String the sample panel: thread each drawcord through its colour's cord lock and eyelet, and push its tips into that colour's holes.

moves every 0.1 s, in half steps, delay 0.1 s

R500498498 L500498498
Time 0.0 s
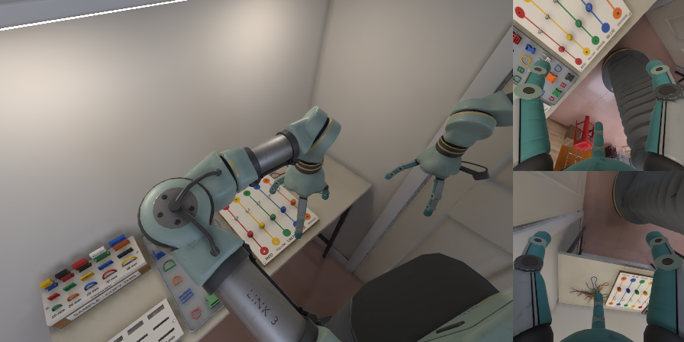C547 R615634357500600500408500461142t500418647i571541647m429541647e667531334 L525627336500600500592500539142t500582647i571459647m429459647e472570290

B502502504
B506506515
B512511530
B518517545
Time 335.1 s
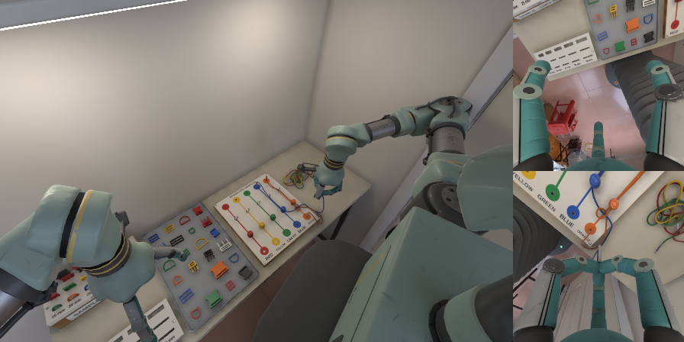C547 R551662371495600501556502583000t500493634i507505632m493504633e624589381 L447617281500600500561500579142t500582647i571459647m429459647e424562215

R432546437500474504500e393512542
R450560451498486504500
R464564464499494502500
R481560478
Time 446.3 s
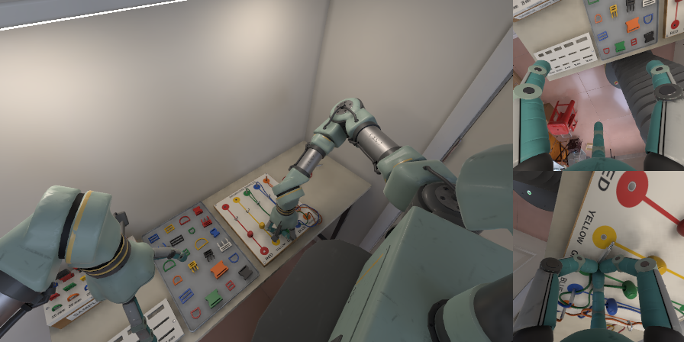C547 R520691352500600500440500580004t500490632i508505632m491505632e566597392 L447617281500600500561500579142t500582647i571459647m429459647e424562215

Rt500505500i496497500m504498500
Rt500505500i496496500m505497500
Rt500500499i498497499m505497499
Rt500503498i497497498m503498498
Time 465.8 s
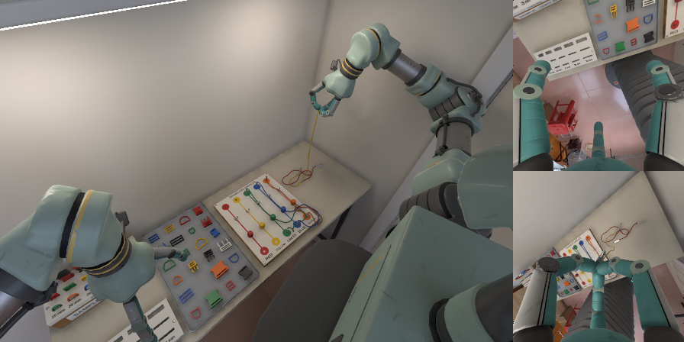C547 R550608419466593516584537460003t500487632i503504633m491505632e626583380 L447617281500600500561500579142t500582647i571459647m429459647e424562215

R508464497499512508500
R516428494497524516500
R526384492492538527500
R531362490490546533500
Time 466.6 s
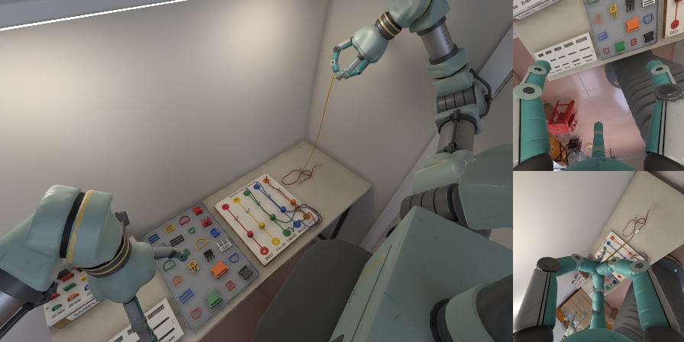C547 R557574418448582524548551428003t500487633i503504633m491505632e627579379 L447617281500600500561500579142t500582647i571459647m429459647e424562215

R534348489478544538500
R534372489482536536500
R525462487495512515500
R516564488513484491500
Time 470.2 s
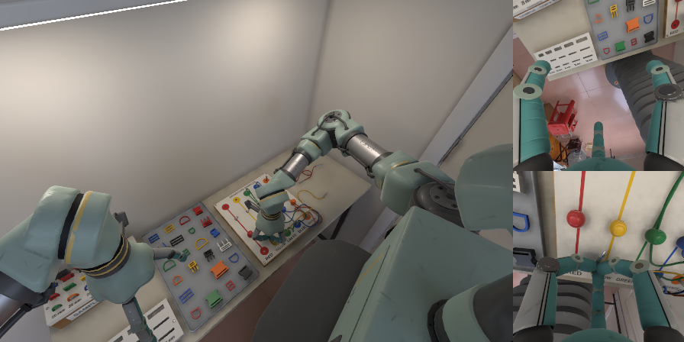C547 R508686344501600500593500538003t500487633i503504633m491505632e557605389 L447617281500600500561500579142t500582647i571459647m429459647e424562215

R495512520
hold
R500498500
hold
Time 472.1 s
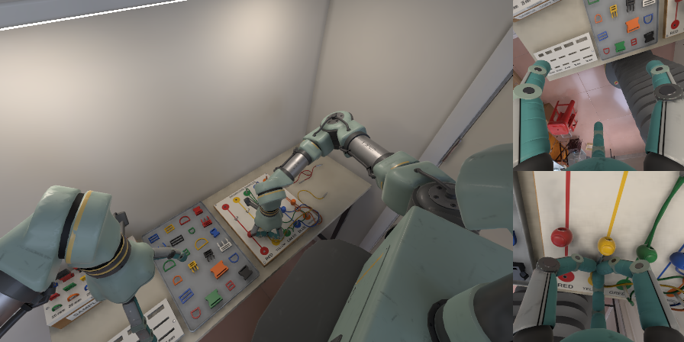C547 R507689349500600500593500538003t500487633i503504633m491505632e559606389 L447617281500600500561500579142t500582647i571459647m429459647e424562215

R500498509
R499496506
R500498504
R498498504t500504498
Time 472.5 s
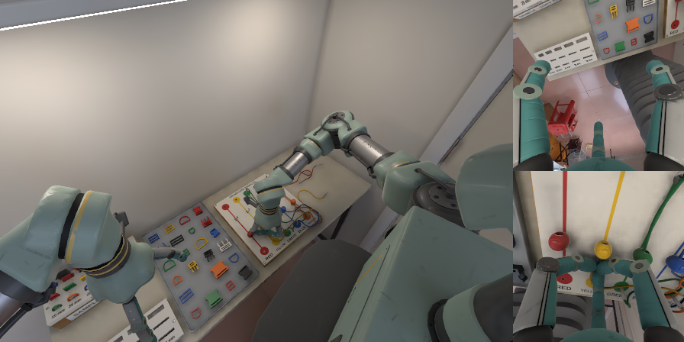C547 R506689351500600500593500538003t500487633i503503633m491505632e560606390 L447617281500600500561500579142t500582647i571459647m429459647e424562215

R498498504
hold
R499496502
R500498500
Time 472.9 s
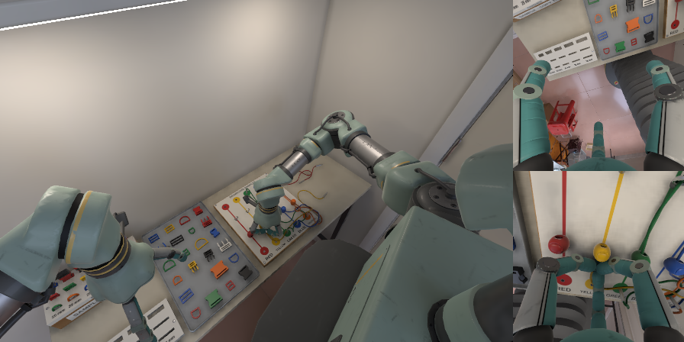C547 R506689352500600500593500538003t500487633i503503633m491505632e560606390 L447617281500600500561500579142t500582647i571459647m429459647e424562215

hold
hold
hold
Ri497497497m503498498
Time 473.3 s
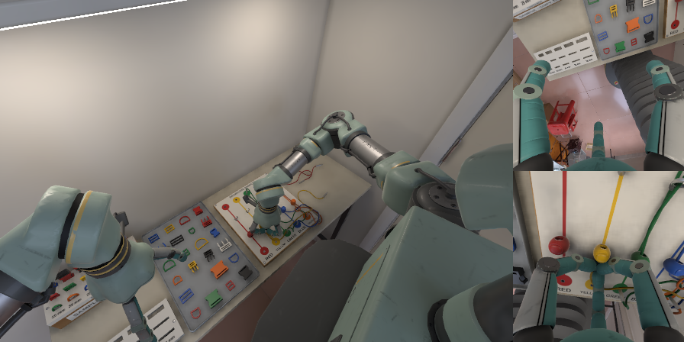C547 R506689352500600500593500538003t500487633i503503633m491505632e560606390 L447617281500600500561500579142t500582647i571459647m429459647e424562215

Rt500501499i502500498m500500499
Rt500498500i508503499m497502500
Rt500497500i509504500m496502500
Ri508503500
Ri506503501
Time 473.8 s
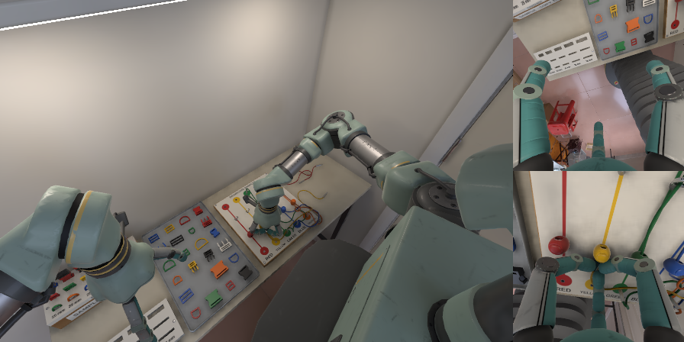C547 R506689352500600500593500538009t500486633i509506632m489507632e560606390 L447617281500600500561500579142t500582647i571459647m429459647e424562215

Ri505502501
Ri504501501
R504496491500494500500e493490501
R512494477500482500500e489490500
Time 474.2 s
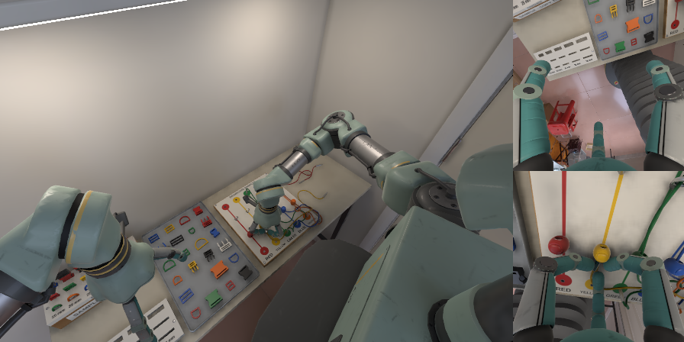C547 R506689352500600500593500538015t500485633i514509633m487507632e560606390 L447617281500600500561500579142t500582647i571459647m429459647e424562215

R517494472500470500500i501499500
R522498479500464500500i498499500
R521500492500464500500
R519500502500468500500
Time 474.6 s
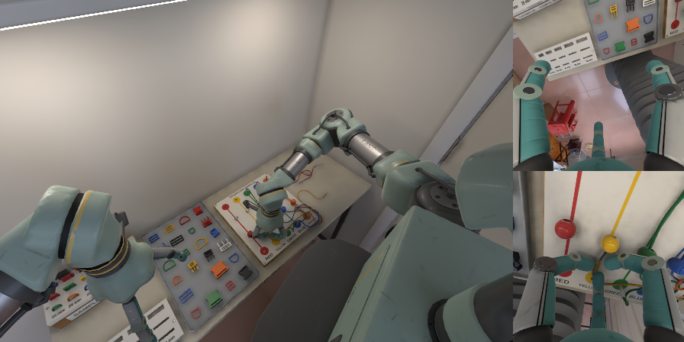C547 R508689348500600500586500551016t500484633i516508633m487507632e559604390 L447617281500600500561500579142t500582647i571459647m429459647e424562215

R513504506500476500500
R509508504
R501510507
R493504515
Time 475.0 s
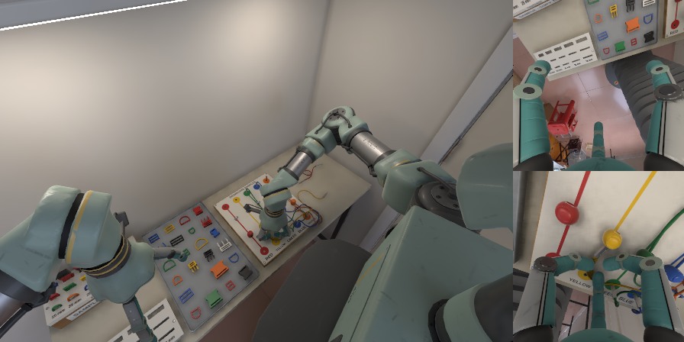C547 R511690349500600500577500564015t500484633i514508633m487507632e560603390 L447617281500600500561500579142t500582647i571459647m429459647e424562215

R488500523
R486496527
R487496525
R488494523
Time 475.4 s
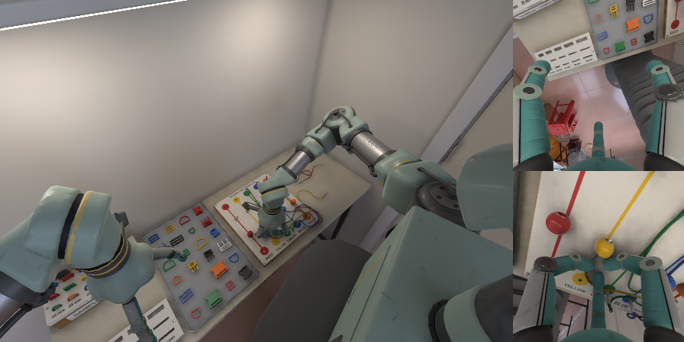C547 R509690353500600500576500564015t500485632i514508633m487507632e561603390 L447617281500600500561500579142t500582647i571459647m429459647e424562215

R493490515
R500478504
R500466500502498501500
R492460503502494501500
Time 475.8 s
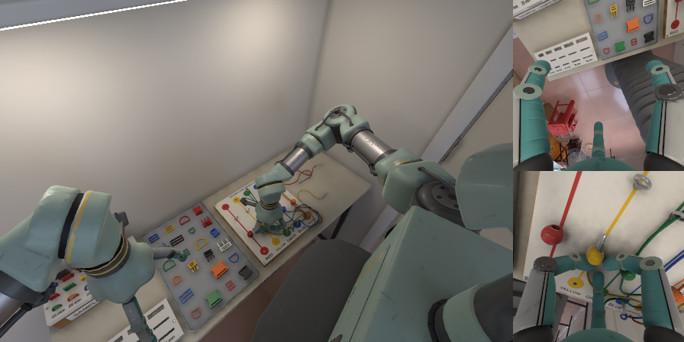C547 R507689356500600500577500564015t500484633i514508633m487507632e561601391 L447617281500600500561500579142t500582647i571459647m429459647e424562215

R482466512500492500500
R475480517500490500500
R477492516500492500500
R485498509500494500500
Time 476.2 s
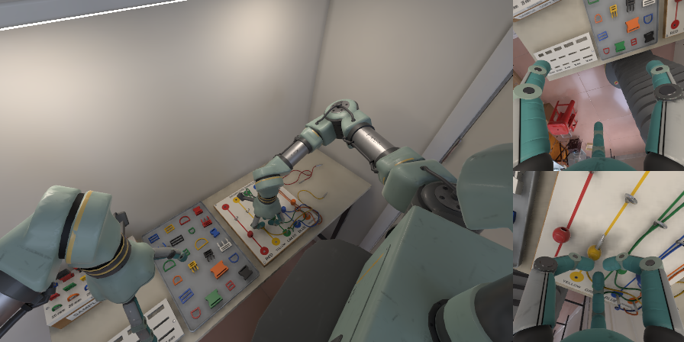C547 R505683358500600500574500567015t500484633i514508633m487507632e560597391 L447617281500600500561500579142t500582647i571459647m429459647e424562215

hold
hold
hold
hold
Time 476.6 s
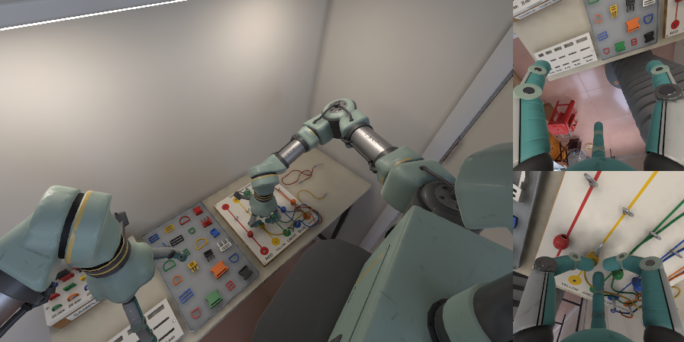C547 R503683359500600500572500569015t500484633i514508633m487507632e559597391 L447617281500600500561500579142t500582647i571459647m429459647e424562215

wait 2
R492512507500490500500t500499500i501501500m499501500
R482526516500482500500
R482534516500482500500
R490530508
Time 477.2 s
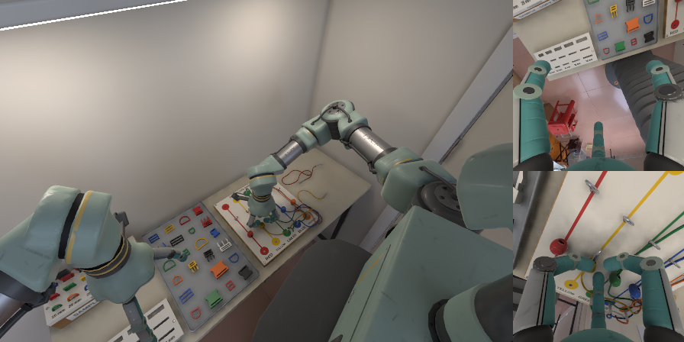C547 R500686361500600500567500574016t500484632i514508633m486508632e558598390 L447617281500600500561500579142t500582647i571459647m429459647e424562215

R497520501500496500500
hold
Rm499499500
hold
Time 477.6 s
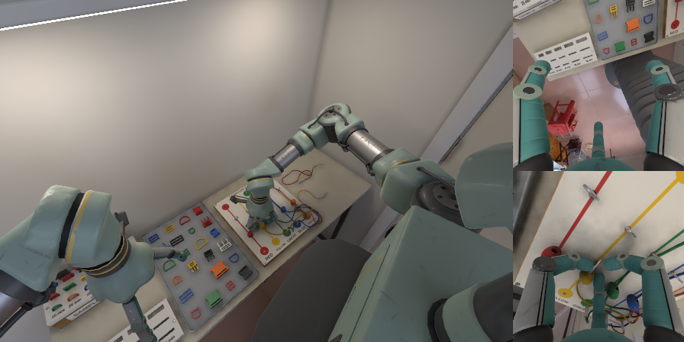C547 R500690362501600500565500576017t500484633i515509633m486509632e556600390 L447617281500600500561500579142t500582647i571459647m429459647e424562215

hold
Rt500503500i498498500
Rt500505500i495497500m499499500
Rt500505500
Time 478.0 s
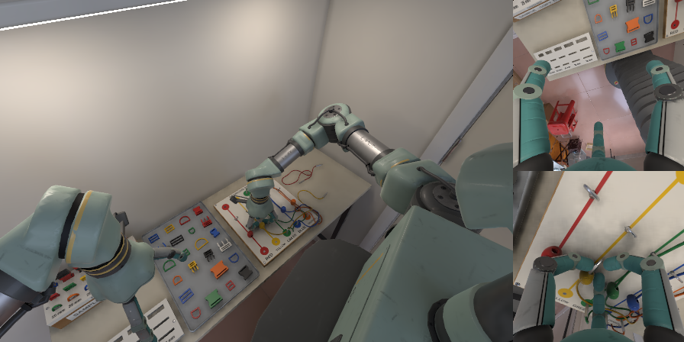C547 R500690362500600500565500576016t500485633i514508633m486509632e556600390 L447617281500600500561500579142t500582647i571459647m429459647e424562215

Rt500499500i495497500
Rt500501498i498499498m502498499
Rt500503497i497497496m505496497
Rt500506496i497497496m506495496
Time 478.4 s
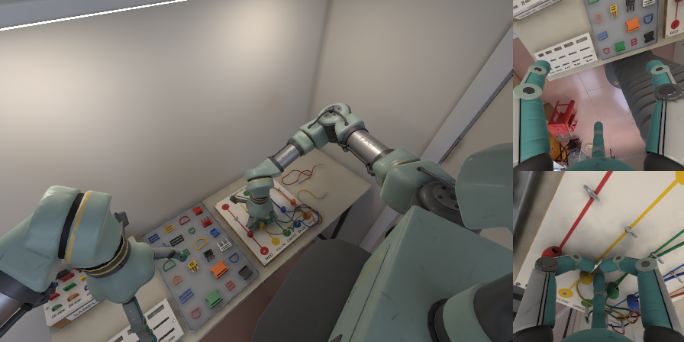C547 R500690362500600500565500576012t500486633i509506632m486509632e556600390 L447617281500600500561500579142t500582647i571459647m429459647e424562215

Rt500504498i499498498m504496497
Ri499498499
R492498507499502502500i498497498
R480498520499504502500m502497499
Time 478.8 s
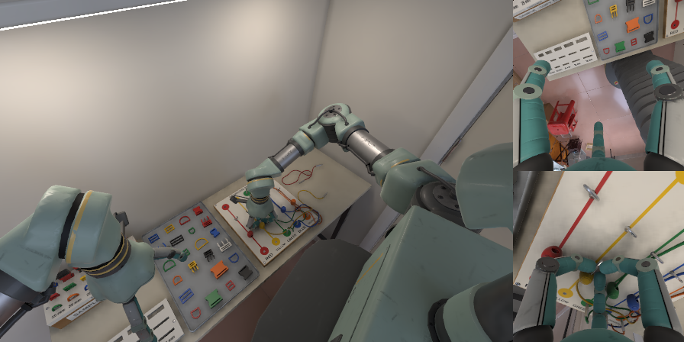C547 R500690362500600500565500576008t500487632i508506631m490508630e556600390 L447617281500600500561500579142t500582647i571459647m429459647e424562215

R471498531502508501500t500504498i497497498
R470498533502508501500
R476500524500508500500t500503499
R485504515i499498499
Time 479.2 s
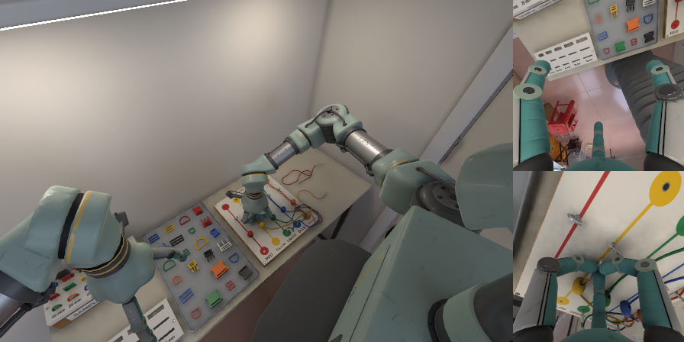C547 R494690367500600500568500573005t500489631i507506631m491507630e555600389 L447617281500600500561500579142t500582647i571459647m429459647e424562215

R493506506
R499502502
hold
hold
Rt500502500i499497499m500498500
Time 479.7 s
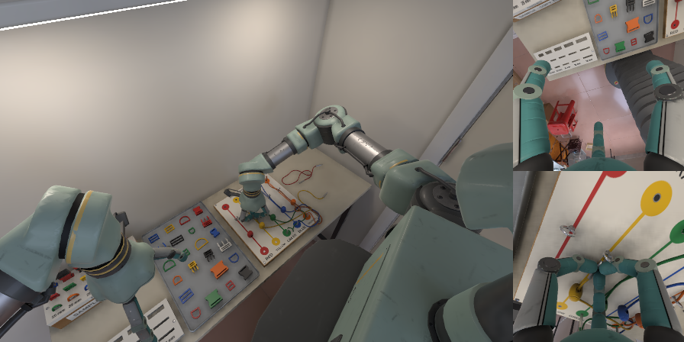C547 R493691368500600500569500572005t500489631i507506631m491507630e553601389 L447617281500600500561500579142t500582647i571459647m429459647e424562215

Rt500499500i502499500m499499501
Rt500496501i505501501m496501502
Rt500495501i507502502m496501502
Rt500496501i507502502
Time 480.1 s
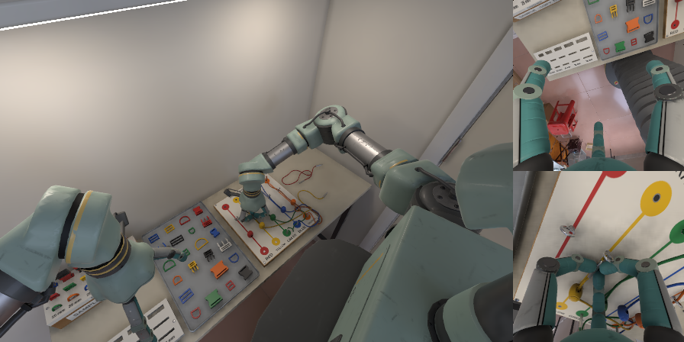C547 R493691368500600500569500572009t500487632i508507631m489507631e553601389 L447617281500600500561500579142t500582647i571459647m429459647e424562215

Ri506501502m498501501
R501492498i505500501
R501480498i504499501
R505468494502502501500
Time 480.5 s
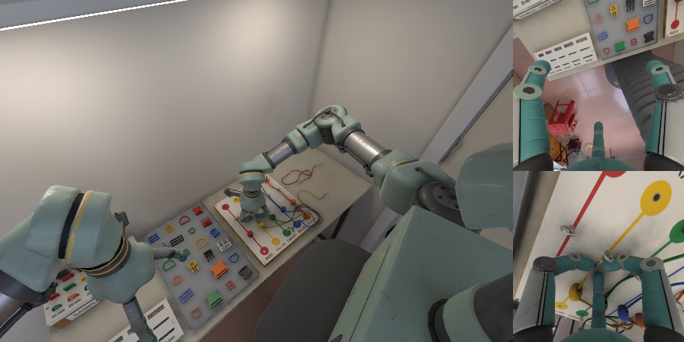C547 R493691368500600500569500572016t500484632i514509633m487508633e553601389 L447617281500600500561500579142t500582647i571459647m429459647e424562215

R517466486502504501500
R527472479500508500500i501499500
R531484479500508500500i498500499
R525490483500506500500
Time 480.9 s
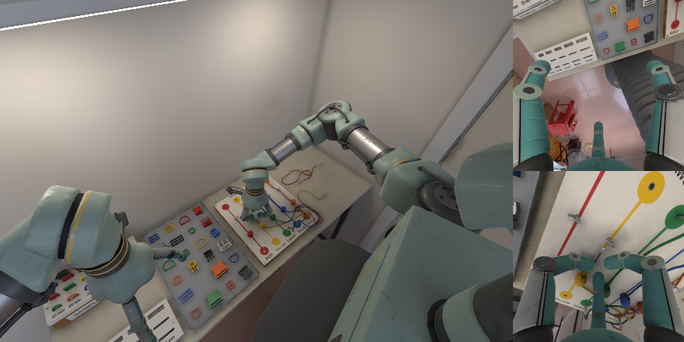C547 R496685366499600500572500570017t500484632i516508633m486508633e556598390 L447617281500600500561500579142t500582647i571459647m429459647e424562215

R516496490
R507496494
hold
hold
hold
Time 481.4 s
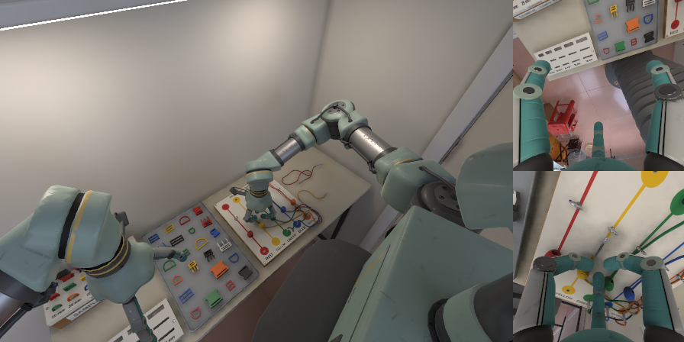C547 R498685364499600500573500569016t500484632i514508632m486508633e558598390 L447617281500600500561500579142t500582647i571459647m429459647e424562215

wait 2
R493514501500504500500
R484528506500506500500
R485536504500506500500
R492528503500504500500
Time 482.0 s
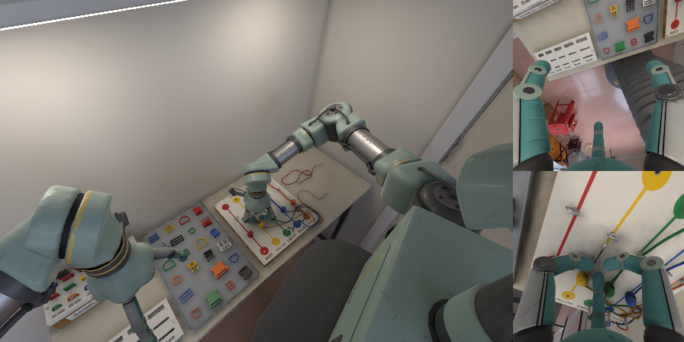C547 R497688365500600500574500567016t500484632i514508632m486508633e557599390 L447617281500600500561500579142t500582647i571459647m429459647e424562215

R498516499
R501504498
hold
hold
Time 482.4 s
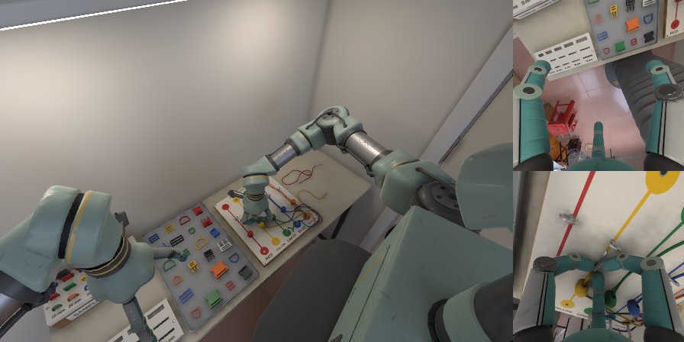C547 R496691365500600500575500566016t500484632i514508632m487508632e555602389 L447617281500600500561500579142t500582647i571459647m429459647e424562215

hold
Rt500504500i496498500m504497500
hold
Rt500504500
Rt500504500i496498500m504498500
Rt500499500i496498500m504498500
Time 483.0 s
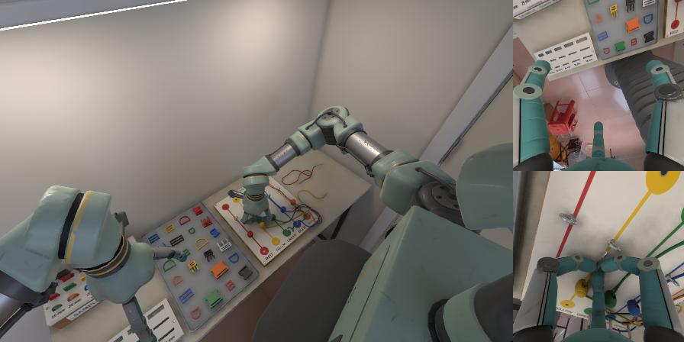C547 R496691365500600500575500566009t500488632i511507632m490506632e555602389 L447617281500600500561500579142t500582647i571459647m429459647e424562215

Ri496497500m499500500
Ri496497500m499500500
Ri496497500
Ri496497500
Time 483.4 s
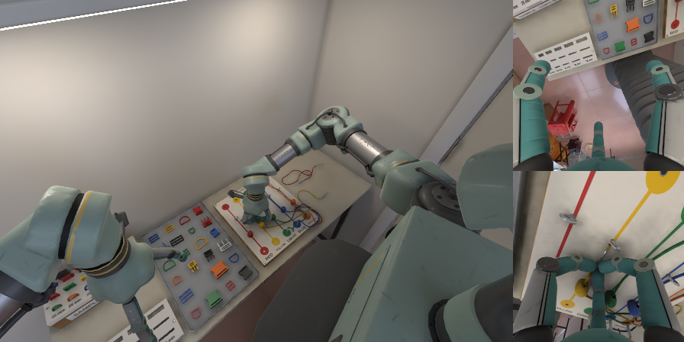C547 R496691365500600500575500566006t500487632i507505632m491505632e555602389 L447617281500600500561500579142t500582647i571459647m429459647e424562215

Ri496497500
Ri496497500
Ri499499499m502500499
Rt500503498i497497496m505498497
Rt500504498i497497496
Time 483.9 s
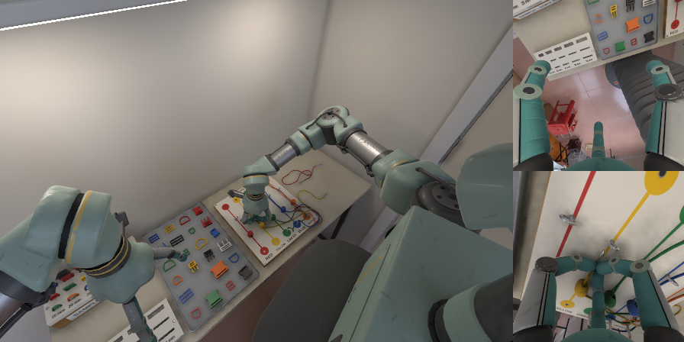C547 R496691366500600500575500566004t500486632i504503633m490505633e555602389 L447617281500600500561500579142t500582647i571459647m429459647e424562215

hold
hold
hold
R503494499
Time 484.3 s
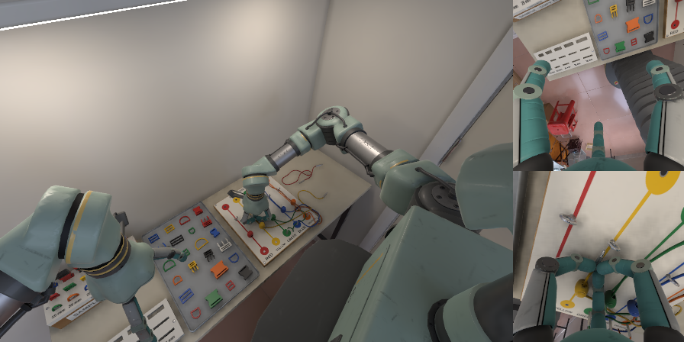C547 R496691365500600500575500566003t500487632i504504632m491505632e555602389 L447617281500600500561500579142t500582647i571459647m429459647e424562215

R503490499
R501486498
R499486497500504500500
R499486497500510500500
